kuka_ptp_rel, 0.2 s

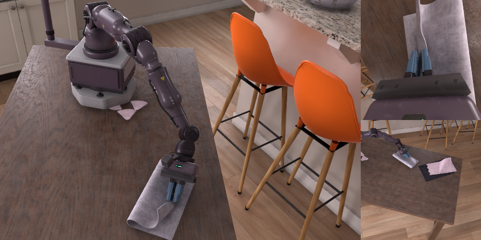R joints -42 77 13 62 -89 43 -59, 469 384 955, 72 -4 -70, -11 -99 -5, 9. Camera 1147 490 1787, -77 -12 -63, -20 98 6

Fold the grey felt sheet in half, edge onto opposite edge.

PTP_REL {A1 -0.17, A2 0.21, A3 0.06, A4 -0.38, A5 0.13, A6 0.17, A7 -0.16}
GRIP(18.9)
